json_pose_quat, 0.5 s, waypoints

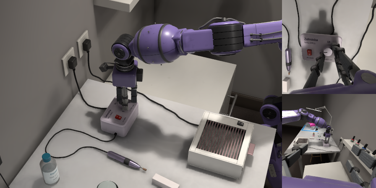R 489 -96 1162, 28 93 -23, 96 -30 -3, 128. L 639 471 837, 0 1 -100, 27 -96 -1, 31. Camera 172 1503 1932, 27 -68 -68, -93 -37 0
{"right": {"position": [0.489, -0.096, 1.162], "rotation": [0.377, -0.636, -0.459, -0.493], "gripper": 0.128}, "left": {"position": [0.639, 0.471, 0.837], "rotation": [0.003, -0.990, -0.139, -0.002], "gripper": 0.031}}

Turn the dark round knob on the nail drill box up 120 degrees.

{"right": {"position": [0.490, -0.096, 1.162]}, "left": {"position": [0.640, 0.476, 0.833], "rotation": [0.002, -0.998, 0.058, 0.000], "gripper": 0.020}}
